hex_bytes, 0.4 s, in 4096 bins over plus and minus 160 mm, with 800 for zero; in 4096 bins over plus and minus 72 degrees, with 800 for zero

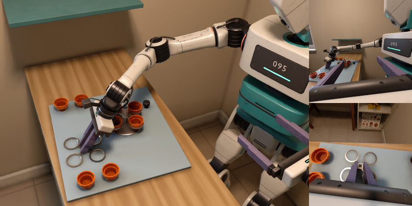R -205 870 746, -48 87 -15, -30 0 95, 22. L 331 618 613, -49 7 87, 86 -14 49, 128. Camera 901, 4 66 75, 100 -5 0

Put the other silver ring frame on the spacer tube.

8AE8216677ED800818FF3800800800800800800000
